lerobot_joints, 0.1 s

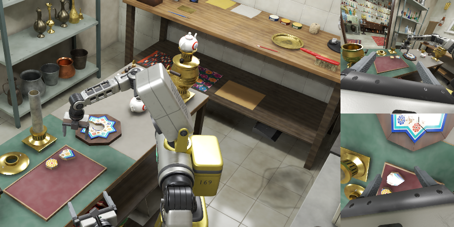R joints 98 68 -112 92 86 -73 -60, 460 -414 98, 8 -8 -99, -99 8 -9, 90. L joints 0 40 28 132 -64 70 -35, 347 197 337, 39 -92 -7, -92 -39 2, 110. Torso joints 476. Base. Camera 247 1175 1461, -11 -79 -60, -99 7 9
{"right_j1.pos": 97.6, "right_j2.pos": 67.7, "right_j3.pos": -111.9, "right_j4.pos": 92.2, "right_j5.pos": 86.2, "right_j6.pos": -72.6, "right_j7.pos": -60.0, "right_grip.pos": 81, "left_j1.pos": -0.5, "left_j2.pos": 39.9, "left_j3.pos": 28.5, "left_j4.pos": 132.3, "left_j5.pos": -64.1, "left_j6.pos": 69.5, "left_j7.pos": -34.6, "left_grip.pos": 100, "t1.pos": 475.8, "forward.pos": 0.0, "left.pos": 0.0, "turn_left.pos": 0.0}

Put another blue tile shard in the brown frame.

{"right_j1.pos": 95.9, "right_j2.pos": 59.4, "right_j3.pos": -111.7, "right_j4.pos": 85.5, "right_j5.pos": 92.7, "right_j6.pos": -73.3, "right_j7.pos": -44.9, "right_grip.pos": 81, "left_j1.pos": -0.4, "left_j2.pos": 39.9, "left_j3.pos": 28.5, "left_j4.pos": 132.4, "left_j5.pos": -64.1, "left_j6.pos": 69.5, "left_j7.pos": -34.4, "left_grip.pos": 100, "t1.pos": 475.0, "forward.pos": 0.0, "left.pos": 0.0, "turn_left.pos": 0.0}
